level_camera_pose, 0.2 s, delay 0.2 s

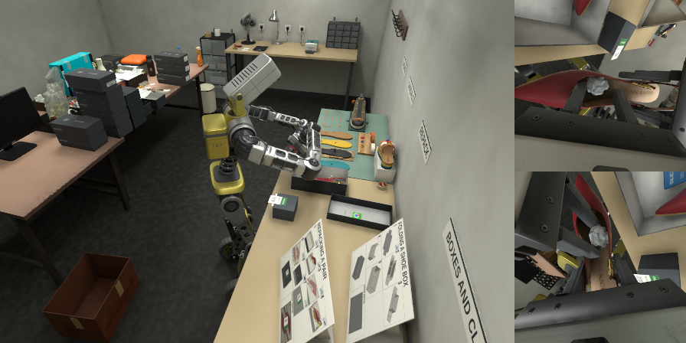R 155 937 1413, -58 81 5, 68 52 -51, 47. L 160 963 1456, -47 51 -72, -1 -82 -58, 49. Base. Camera 1141, -1 59 81, 100 1 0
R539734603442581505568552449047 L540741614453551428499418442049 B500500500

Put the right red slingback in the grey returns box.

R539734603442581506568552449039 L544738618453551428499418442049
